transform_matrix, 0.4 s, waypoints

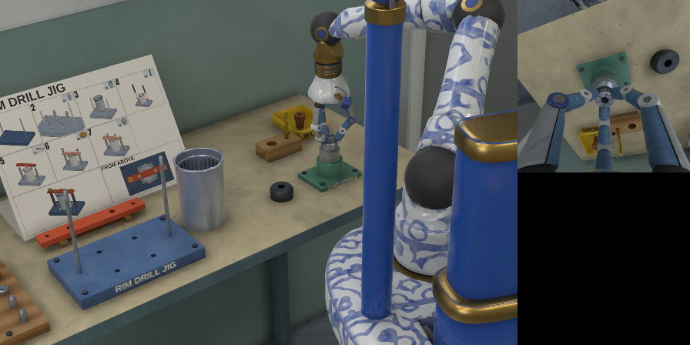R 485 68 110, -1 -2 -100, 39 92 -2, 22, tips 0 -18 146, 16 11 146, -17 11 146. Base. Camera -1132 553 982, 85 -17 -50, -22 -98 -5
matrix: -0.921 0.389 -0.008 0.485 0.389 0.921 -0.018 0.068 0.000 -0.020 -1.000 0.110; gripper: 0.022; thumb: 0.000 -0.018 0.146; index: 0.016 0.011 0.146; middle: -0.017 0.011 0.146
base: 0.000 0.000 0.000

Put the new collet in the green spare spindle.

matrix: -0.921 0.389 -0.008 0.486 0.389 0.921 -0.020 0.068 -0.001 -0.021 -1.000 0.108; gripper: 0.021; thumb: 0.000 -0.019 0.146; index: 0.018 0.011 0.146; middle: -0.018 0.011 0.146
